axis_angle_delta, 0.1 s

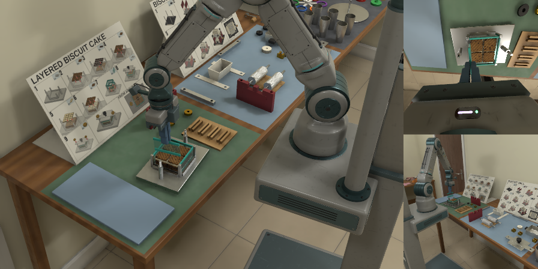R 458 179 942, -8 0 -100, 1 -100 0, 3. Base. Camera -145 1244 1982, 32 -70 -64, -91 -42 1

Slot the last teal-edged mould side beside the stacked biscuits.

position: 0.2 0.4 -0.9; rotation: -0.04 0.02 -1.00 1.7; gripper: 0.0
base: 0.0 0.0 0.0
